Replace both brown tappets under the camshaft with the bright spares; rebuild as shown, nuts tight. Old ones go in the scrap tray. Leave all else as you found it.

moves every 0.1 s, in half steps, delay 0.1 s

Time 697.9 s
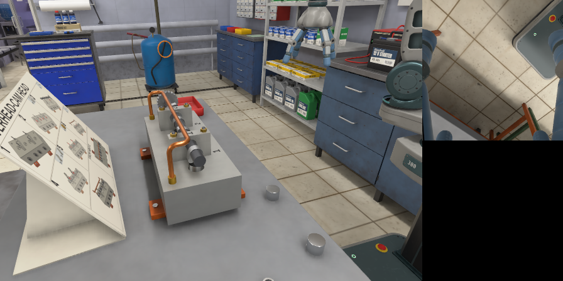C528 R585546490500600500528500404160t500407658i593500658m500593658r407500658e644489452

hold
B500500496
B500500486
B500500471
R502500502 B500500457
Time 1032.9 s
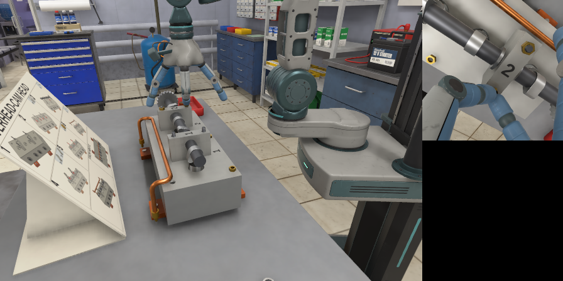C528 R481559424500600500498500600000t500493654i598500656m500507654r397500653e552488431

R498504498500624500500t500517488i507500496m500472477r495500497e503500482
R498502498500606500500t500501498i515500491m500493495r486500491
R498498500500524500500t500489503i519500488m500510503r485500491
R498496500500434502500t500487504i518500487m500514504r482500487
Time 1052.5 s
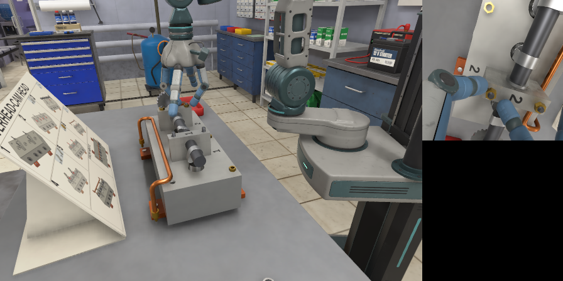C528 R480560423499600500401499515023t500479658i623500639m500521658r377500639e551489439

hold
R502486500m500499500
R506474498500498498500
R511476489500492500500
R515488481500486500500
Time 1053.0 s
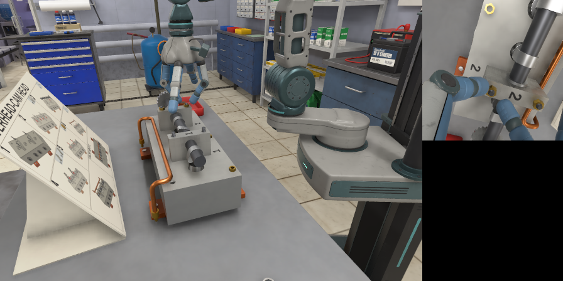C528 R481557423500600500401500514020t500481658i624500638m500520658r376500638e551489439

R522496471500482500500
R528500464500476500500
R537500452500468500500
R543500445500464498500
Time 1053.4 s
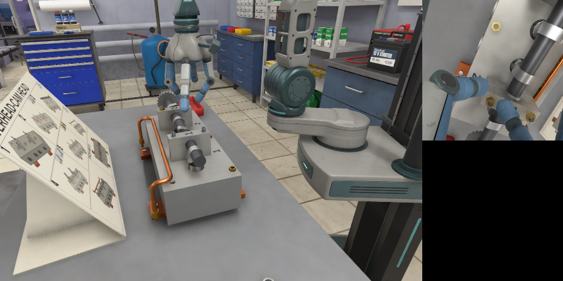C528 R485556417499600500400499501020t500481658i624500638m500520658r376500638e555488439

R539500450500468498500
R532500460500474500500
R522502469500480500500
R517508477500484498500
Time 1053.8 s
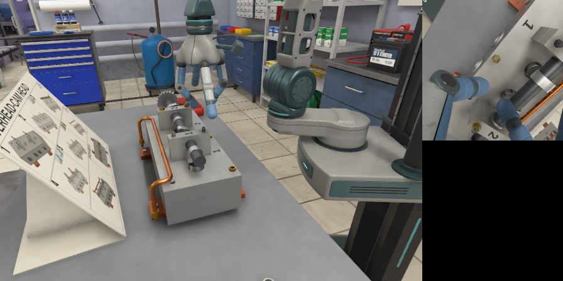C528 R493555407499600500402499478020t500481658i624500638m500520658r376500638e559489439

R509520485500490498500
R506526494500494500500
R504518498
hold
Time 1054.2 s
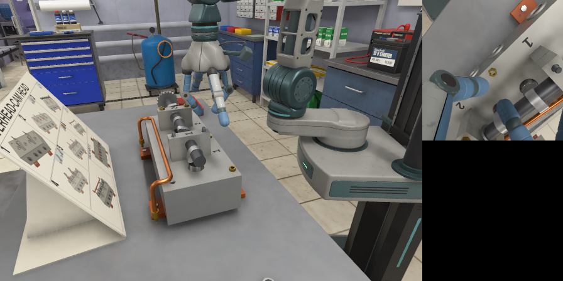C528 R496559404500600500405500470020t500481658i624500638m500520658r376500638e559489439

R500500500
hold
hold
R500522500
R500544500
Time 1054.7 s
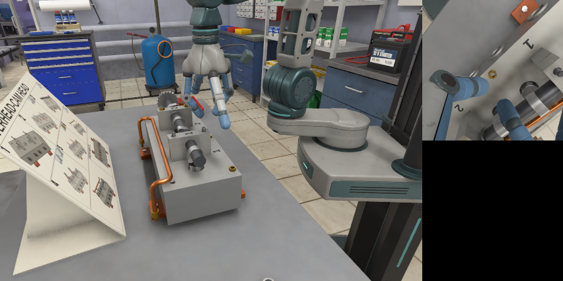C528 R496560403500600500405500470020t500481658i624500638m500520658r376500638e559489439

R500554500
R500552500
R502540500
R502526500
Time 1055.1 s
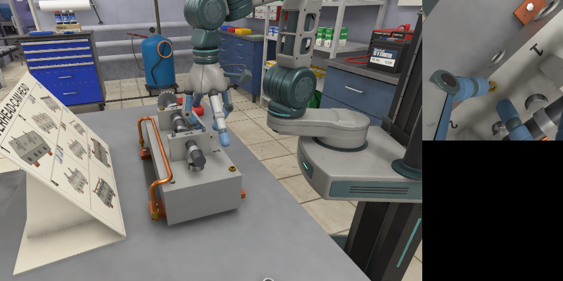C528 R496571403500600501405500469020t500481658i624500638m500520658r376500638e557489438

hold
hold
hold
Rt500505500m500495500
hold
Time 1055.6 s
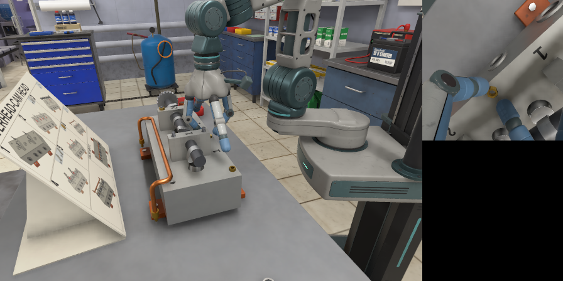C528 R496573403500600500405500469019t500481658i624500638m500520658r376500638e557489438

Rt500505500m500494500
Rt500505500m500494500
Rt500505500m500494500
Rt500505500m500494500
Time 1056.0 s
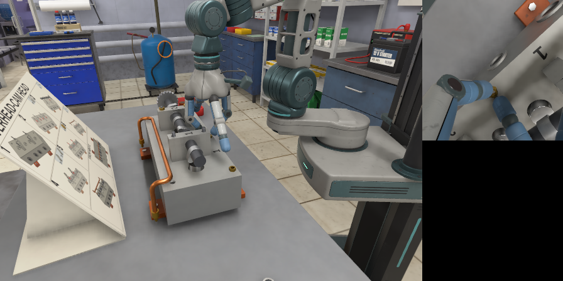C528 R496573403500600500405500469006t500488658i624500638m500513658r376500638e557489438

Rt500506500m500494500
Rt500505497m500493496
Rt500517489i497500502m500474482r503500502
Rt500528479i494500505m500459465r506500505
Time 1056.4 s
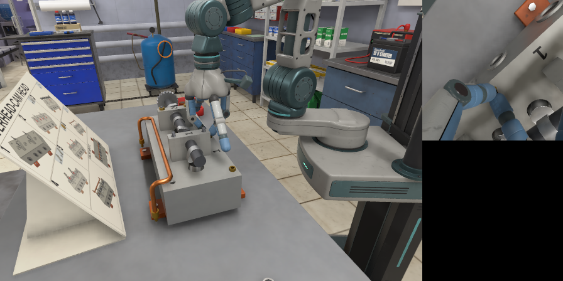C528 R496573403500600500405500469000t500493657i624500638m500508658r376500638e557489438

Rt500532475i493500506m500455457r507500506
Ri493500505r507500505
Ri493500505m500455456r507500505
R500498500i493500505r507500505
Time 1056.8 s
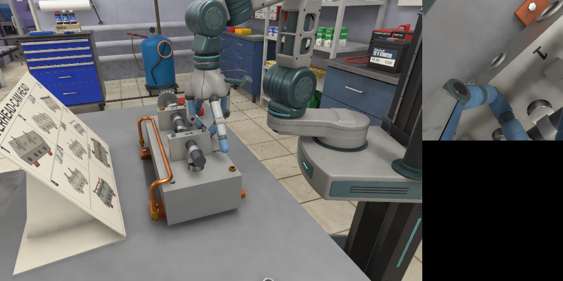C528 R496573403500600500405500469000t500494656i616500645m500507657r384500645e557489438

R500480500i493500505r507500505
R500458500i493500505r507500505
R500436502i493500504r507500504
R500428500500494500500i493500504r507500504
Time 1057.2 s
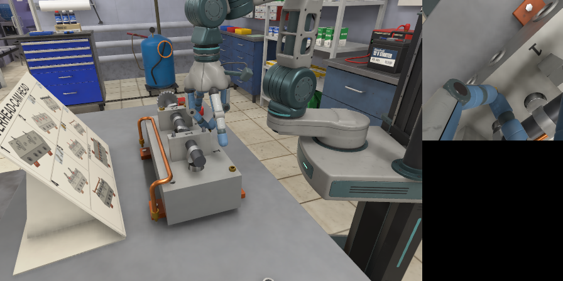C528 R496567403500600500405500470000t500494656i608500650m500507657r392500650e558489438

R500438498500470498500i493500504r507500504
R500456494500442498500i493500504r507500504
R497474488500414500500
R497486480500396500500
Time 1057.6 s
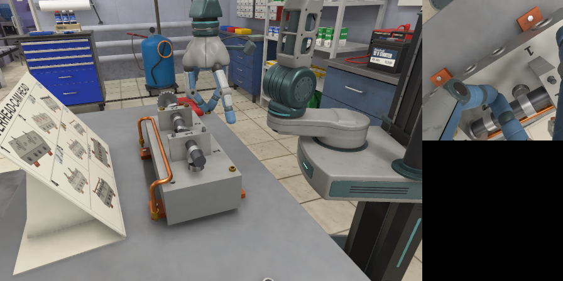C528 R496555403500600500418500443000t500494656i600500655m500507657r400500655e559489439

R496494474502388500500
R496498470502386500500i499500500r501500500
R496500470500386500500
R496500472500386500500
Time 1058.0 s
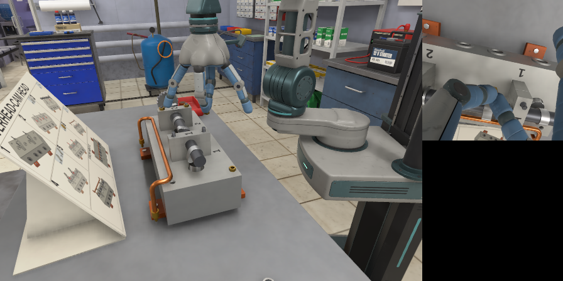C528 R495554397500600500485500401000t500494656i598500656m500507657r402500656e555488439

R496500472500388500500
R496500470500388500500
R496500472498386500500
R496500472498386502500
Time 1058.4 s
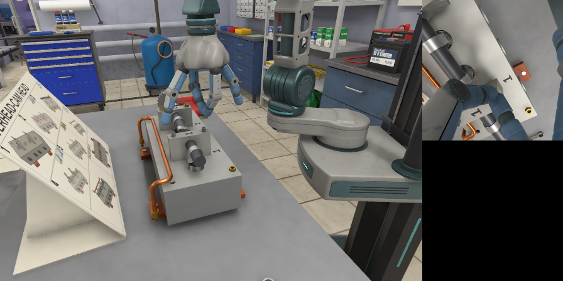C528 R495554391501600500563500423000t500494656i597500656m500507657r403500656e551489436

R498500472498386502500
R498500472500390500500
R497504476500408500500
R497508480500430502500
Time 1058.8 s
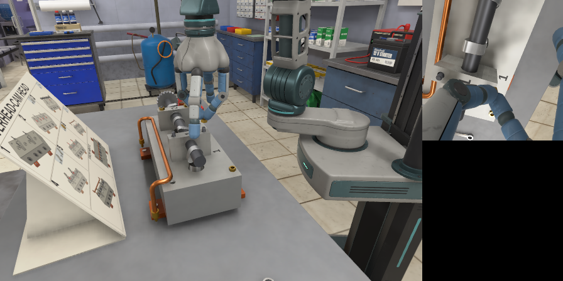C528 R494554385501600500600499493000t500494656i597500656m500507657r403500656e548489434

R499506490500462502500
R500502496500486500500
hold
hold
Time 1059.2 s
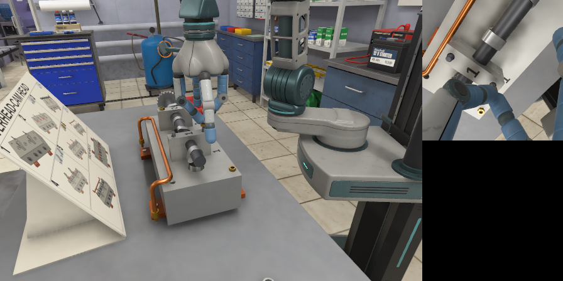C528 R494555383500600500598500518000t500494656i597500656m500507657r403500656e546490432

hold
R500502502
R500504502
R502506502
R502508500
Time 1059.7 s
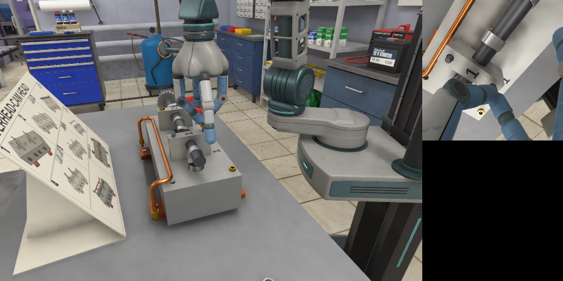C528 R494556383500600500598500518000t500494656i597500656m500507657r403500656e546490432

R500510500
R498510500
R500508500
R500500500
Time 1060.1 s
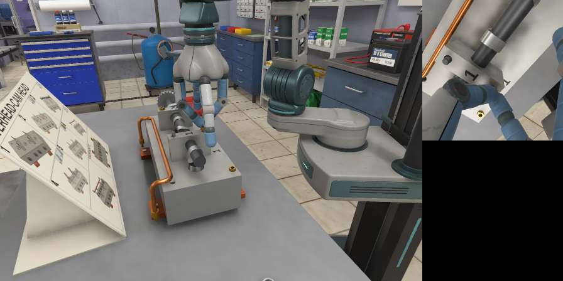C528 R494558383500600500598500518000t500494656i597500656m500507657r403500656e546490433

hold
hold
hold
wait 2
R500500500500550500500
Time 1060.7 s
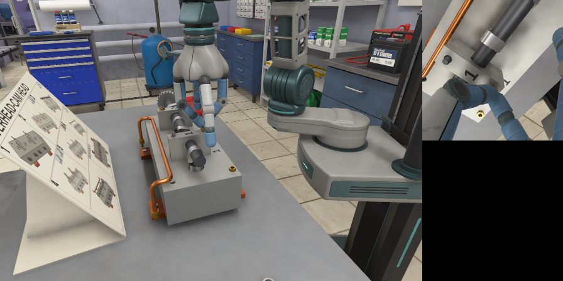C528 R494558383500600500598500518000t500494656i597500656m500507657r403500656e546490432

R500500500500600500500
R500500498500620500500
R500500498500622500500
R500500498500622502500
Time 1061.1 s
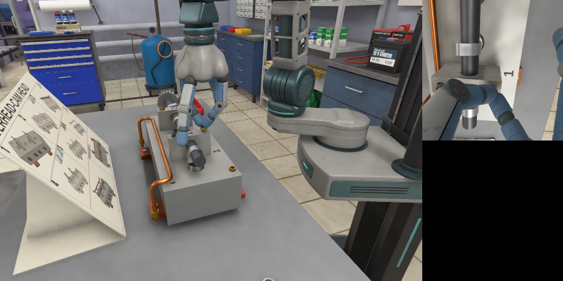C528 R494558383500600500587500451000t500494656i597500656m500507657r403500656e547489432

R500500498500622500500
R500500498500622500500
R498500498500622500500
R498500498500620500500
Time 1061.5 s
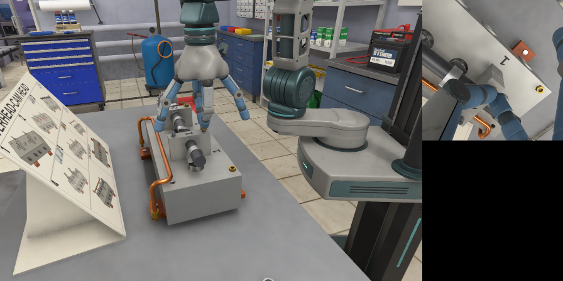C528 R494558383500600500516500401000t500494656i597500656m500506657r403500656e548489431

R498500500500622500500
R498500500500622500500
R498500500500622500500
R498500500500622500500
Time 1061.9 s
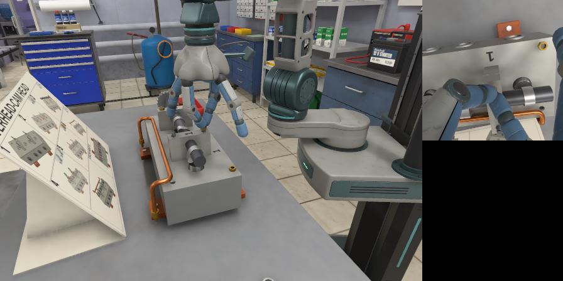C528 R494558383500600500442500419000t500494656i597500656m500507657r403500656e550489428

R498500500498622500500
R500500500498622500500
R500500500500622500500
R500500500500622500500e505500488
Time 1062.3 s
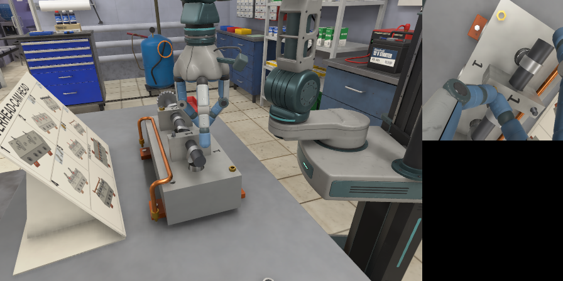C528 R494558383500600500400500506000t500494656i597500656m500507657r403500656e552488426

R500500500500620500500
R500500500500620500500
R500500500500622500500
R500500500498622500500
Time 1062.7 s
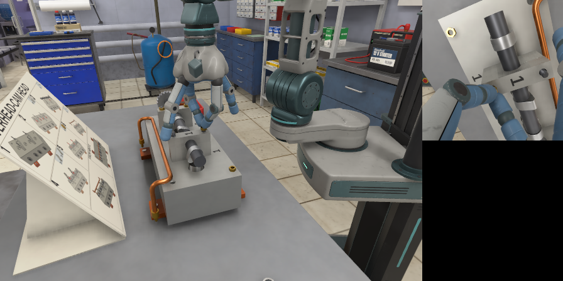C528 R494558383500600500442500581000t500494656i597500656m500507657r403500656e554488423

R500500500498622500500m500456457
R500500500500622500500t500522483i507500497m500466471r493500497
R500500500500606500500t500503495i518500490m500491491r482500490
R500502500500522500500t500489501i520500487m500510500r480500487
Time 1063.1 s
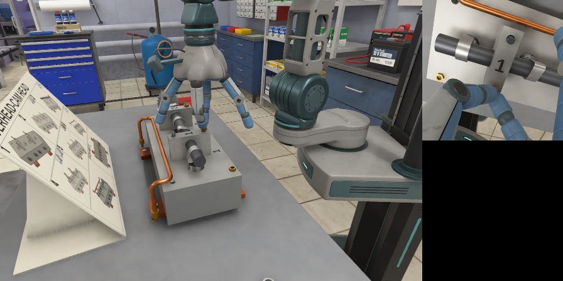C528 R494558383500600500526500596000t500494656i601500654m500507657r399500654e557489418

R500502500500432500500t500487502i519500486m500513501r481500486
R500502500500386500500i513500490r487500490
R500500500500378500500t500495501e484500529
R500500500500378500500
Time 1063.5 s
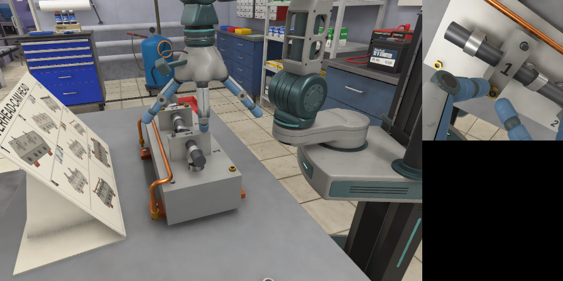C528 R494558383500600500480500598017t500482657i622500640m500518657r378500640e556488419

R500500502500378500500
R500500500500378500500
R500500500500378500500
R500500500500378500500
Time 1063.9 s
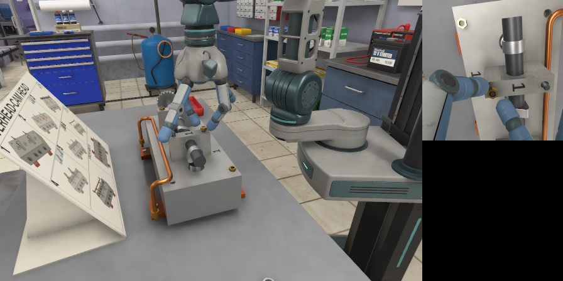C528 R494558383500600500411500546020t500481657i624500638m500520657r376500638e553489424

R500500500500378500500
R500500500500378500500
R500500502500380500500
R500498502500380500500
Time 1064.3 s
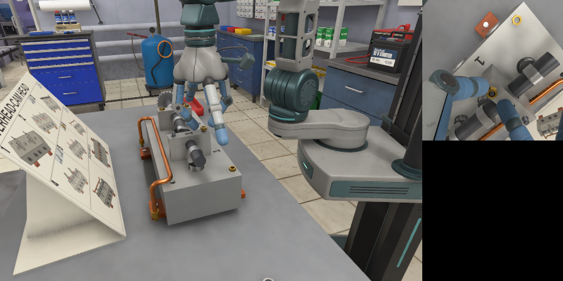C528 R494558383500600500405500469020t500481657i624500638m500520657r376500638e551489427

R500500500500378500500
R500500498500378500500
R500500500500380500500
R500500500500380500500
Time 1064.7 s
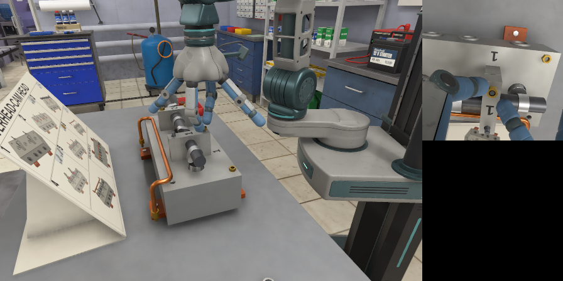C528 R494558383500600500475500403020t500481657i624500638m500520657r376500638e549489429

R500500500500378502500
R500500500500378502500
R500500500500378500500
R500504500500380500500
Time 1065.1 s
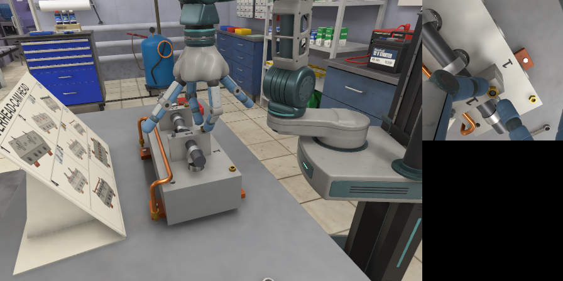C528 R494558383500600500560500420020t500481657i624500638m500520657r376500638e548489431

R500508500500380502500t500505500m500495500
R500508500500378502500
R500504500500386500500t500505500m500495500
R500500500500428500500t500505500m500495500
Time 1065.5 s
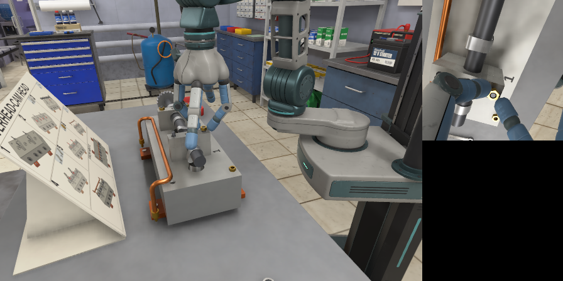C528 R494560383500600500600500496012t500485657i624500638m500516658r376500638e547489432

Rt500505500m500499500
Rt500506496i499500501m500490494r501500501
Rt500518487i496500503m500471480r504500503
R500500502500500500500t500528478i493500506m500457464r507500506
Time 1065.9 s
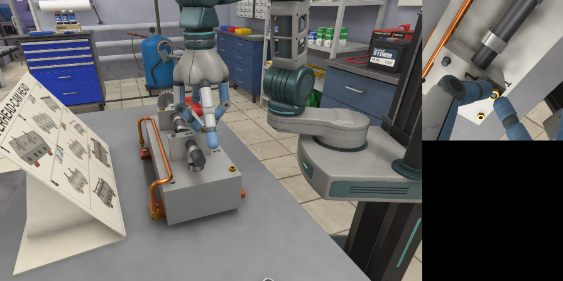C528 R494559383500600500598500518007t500488657i624500638m500514657r376500638e546490432

R500502500i493500506r507500506
Ri493500505r507500505
R500504500500528500500t500524482i493500505m500464467r507500505
R500506500500576500500t500524481i493500505m500463466r507500505
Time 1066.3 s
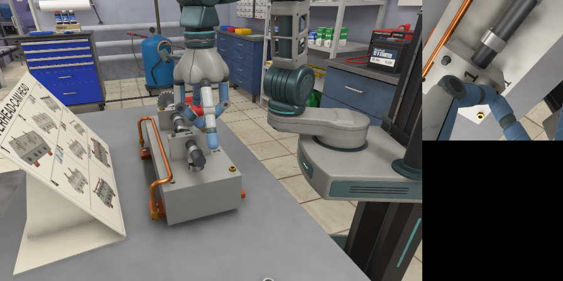C528 R494559383500600500598500518000t500493653i617500644m500507653r383500644e546490432

R500508500500610500500i493500505r507500505
R500508500500622498500i493500505r507500505
R500508500500622498500i493500504r507500504
R500508500502622498500i493500504r507500504
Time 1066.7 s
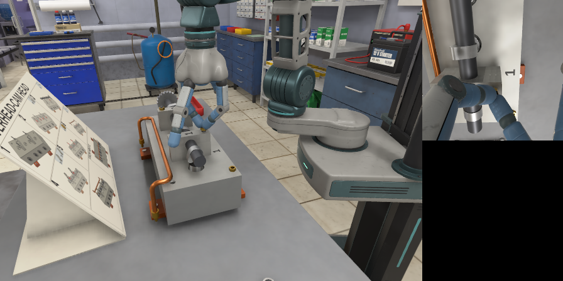C528 R494559383500600499582500442000t500493653i607500651m500507653r393500651e547489432

R500508500502624498500
R500508500500624498500i495500503r505500503
R500508500500624500500e502500498
R500508500500624500500
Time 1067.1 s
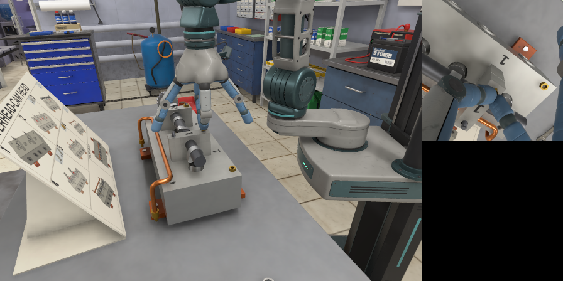C528 R494559383500600499506499400000t500493653i601500655m500507653r399500655e549489430

R500508500500624498500
R500508498500622498500
R500508498500622498500
R500508498500624498500
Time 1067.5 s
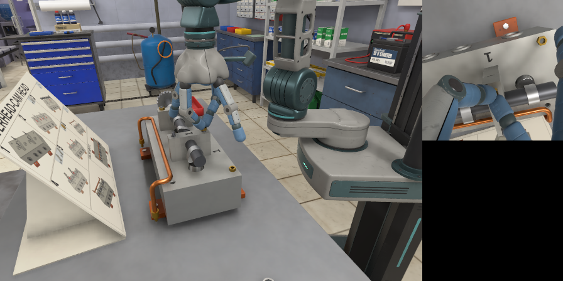C528 R494559383500600500434500425000t500493653i599500655m500507653r401500655e550489429

R500508498500624498500
R500508498500624500500
R500508498500622500500
R500508498500622500500
